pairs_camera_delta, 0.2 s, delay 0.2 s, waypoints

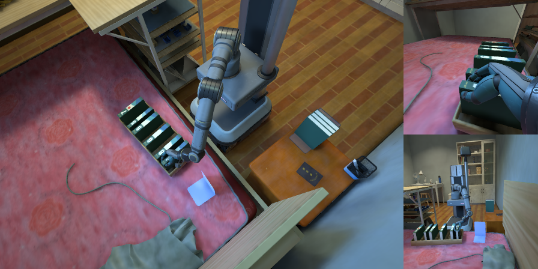R -193 147 1051, -51 69 52, -62 -71 33, 17, tips 13 25 104, 18 53 105, 3 55 105. Base. Camera 1135, -8 -39 -92

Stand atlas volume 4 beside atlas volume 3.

position x=+20 y=-49 z=-58 rotation rx=-3.4 ry=-3.5 rz=+1.3 grip=-15 thumb thumb_x=+3 thumb_y=+25 thumb_z=-10 index index_x=-1 index_y=-15 index_z=-6 middle middle_x=+0 middle_y=-10 middle_z=-4 | base forward=+0 left=-1 turn_left=+0.0
